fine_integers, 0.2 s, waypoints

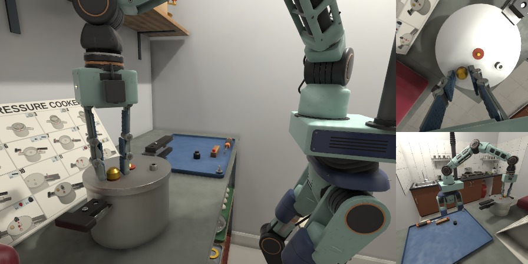R 494 393 962, 1 0 -100, -59 -81 0, 33. Base. Camera 235 719 1124, 25 -94 -23, -97 -26 2
49383,39261,96193,29872,-9711,99,3284,0,0,0

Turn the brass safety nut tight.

49344,39257,96220,31352,-2070,7,3235,1,0,0
